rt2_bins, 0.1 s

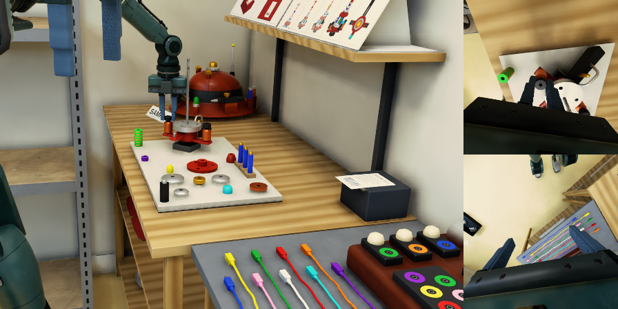R 381 -168 1176, 0 0 -100, 0 100 0, 110. L 184 732 865, 0 0 -100, 99 17 0, 22. Base. Camera 659 -739 1273, -18 93 -32, 98 20 4

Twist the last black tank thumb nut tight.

0 128 128 128 128 128 128 0 128 128 128 128 128 91 224 128 128 128
